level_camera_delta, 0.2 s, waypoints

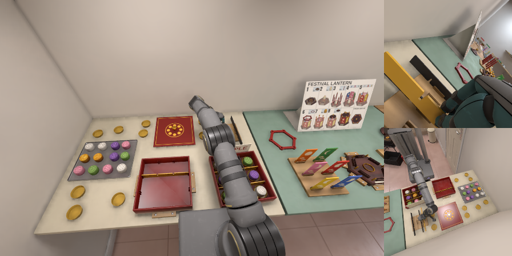R 149 644 616, 13 99 1, 99 -13 10, 0, tips 13 34 104, 18 43 106, 2 44 105. Base. Head -5 48. Camera 732, 0 74 67, 100 0 0

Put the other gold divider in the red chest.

R485451480500491500500t505526486i498479489m502491495 B500500500 E499500
